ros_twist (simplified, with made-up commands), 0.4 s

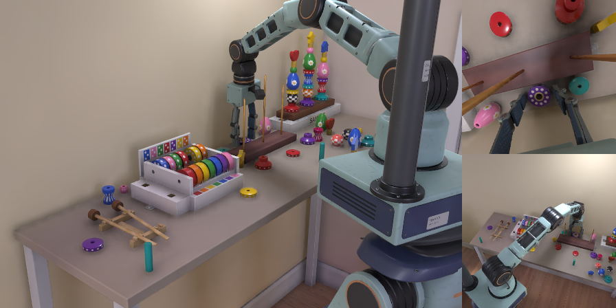R 717 -19 32, 8 -6 -99, -37 93 -9, 65. Base. Camera -671 772 591, 82 -44 -36, -47 -88 1

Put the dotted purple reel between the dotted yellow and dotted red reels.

twist: {linear: {x: 0.000, y: -0.001, z: -0.009}, angular: {x: 0.00, y: 0.00, z: 0.00}}
gripper: {position: 0.046}
cmd_vel: {linear: {x: 0.000, y: 0.000}, angular: {z: 0.000}}
